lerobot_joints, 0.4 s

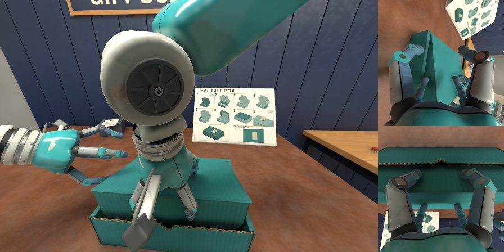R joints 105 11 -104 104 78 -63 78, 351 34 125, 28 -2 -96, 73 65 20, 93, tips 0 -54 123, 55 0 123, 0 52 123, -53 0 124. L joints 27 69 -51 125 46 -22 -133, 431 187 147, 54 -67 -51, 66 -4 75, 86, tips 0 49 123, 50 0 123, 0 -50 123, -49 0 123. Torso joints 500. Base. Head 0 22. Camera 169 0 331, 93 0 -37, 0 -100 0
{"right_j1.pos": 105.3, "right_j2.pos": 11.3, "right_j3.pos": -104.1, "right_j4.pos": 104.1, "right_j5.pos": 78.2, "right_j6.pos": -63.2, "right_j7.pos": 77.8, "right_grip.pos": 73, "right_thumb_x.pos": 0.0, "right_thumb_y.pos": -54.2, "right_thumb_z.pos": 123.4, "right_index_x.pos": 55.0, "right_index_y.pos": 0.0, "right_index_z.pos": 122.9, "right_middle_x.pos": 0.0, "right_middle_y.pos": 51.8, "right_middle_z.pos": 123.1, "right_ring_x.pos": -52.7, "right_ring_y.pos": 0.0, "right_ring_z.pos": 123.7, "left_j1.pos": 27.2, "left_j2.pos": 68.9, "left_j3.pos": -51.3, "left_j4.pos": 124.7, "left_j5.pos": 45.6, "left_j6.pos": -22.4, "left_j7.pos": -132.6, "left_grip.pos": 68, "left_thumb_x.pos": 0.0, "left_thumb_y.pos": 49.4, "left_thumb_z.pos": 123.4, "left_index_x.pos": 50.3, "left_index_y.pos": 0.0, "left_index_z.pos": 123.2, "left_middle_x.pos": 0.0, "left_middle_y.pos": -49.7, "left_middle_z.pos": 123.2, "left_ring_x.pos": -49.4, "left_ring_y.pos": 0.0, "left_ring_z.pos": 123.4, "t1.pos": 499.6, "forward.pos": 0.0, "left.pos": 0.0, "turn_left.pos": 0.0, "pan.pos": 0.1, "tilt.pos": 21.9}

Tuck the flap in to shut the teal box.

{"right_j1.pos": 105.1, "right_j2.pos": 10.7, "right_j3.pos": -104.7, "right_j4.pos": 104.2, "right_j5.pos": 76.8, "right_j6.pos": -63.3, "right_j7.pos": 79.2, "right_grip.pos": 72, "right_thumb_x.pos": 0.0, "right_thumb_y.pos": -52.4, "right_thumb_z.pos": 123.4, "right_index_x.pos": 53.9, "right_index_y.pos": 0.0, "right_index_z.pos": 123.4, "right_middle_x.pos": -0.5, "right_middle_y.pos": 50.8, "right_middle_z.pos": 123.2, "right_ring_x.pos": -50.1, "right_ring_y.pos": 0.0, "right_ring_z.pos": 123.7, "left_j1.pos": 27.3, "left_j2.pos": 68.9, "left_j3.pos": -51.3, "left_j4.pos": 124.7, "left_j5.pos": 45.7, "left_j6.pos": -22.3, "left_j7.pos": -132.6, "left_grip.pos": 68, "left_thumb_x.pos": 0.0, "left_thumb_y.pos": 49.4, "left_thumb_z.pos": 123.4, "left_index_x.pos": 50.5, "left_index_y.pos": 0.0, "left_index_z.pos": 123.4, "left_middle_x.pos": 0.0, "left_middle_y.pos": -49.3, "left_middle_z.pos": 123.2, "left_ring_x.pos": -49.3, "left_ring_y.pos": 0.0, "left_ring_z.pos": 123.5, "t1.pos": 499.5, "forward.pos": 0.0, "left.pos": 0.0, "turn_left.pos": 0.0, "pan.pos": 0.1, "tilt.pos": 22.0}
